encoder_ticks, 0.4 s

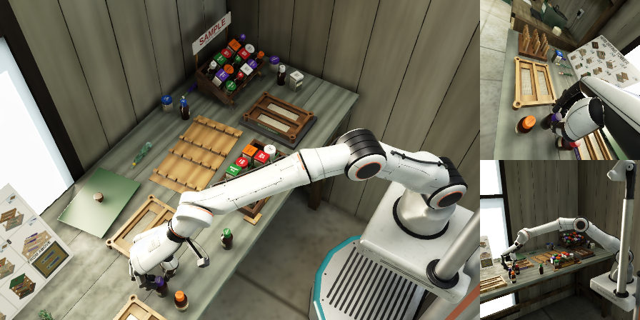R joints -48 47 60 -7 42 -16, 593 627 86, 0 0 -100, 63 78 0, 17, tips 21 46 177, 34 85 178, 9 83 178, -14 57 94, -30 55 85. Torso joints 447. Base. Camera 104 950 1288, 35 -52 -78, -84 -55 -1
1507,2580,2733,1963,2526,1862,17,21,46,177,34,85,178,9,83,178,-14,57,94,-30,55,85,447,0,0,2048

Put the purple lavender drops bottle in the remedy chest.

1507,2580,2733,1963,2526,1862,1,22,52,175,33,82,177,9,80,177,-15,57,91,-30,55,82,447,0,0,2048
